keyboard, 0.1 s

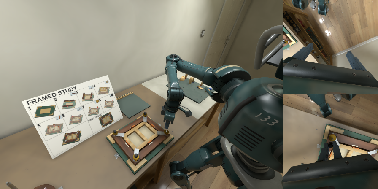R 174 529 478, 0 100 1, -31 1 -95, 15. L 134 375 10, 0 100 0, 3 0 -100, 110. Base. Camera 1432, 4 57 82, 100 -6 0

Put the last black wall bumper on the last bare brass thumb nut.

R> d1 f1 s4 x9
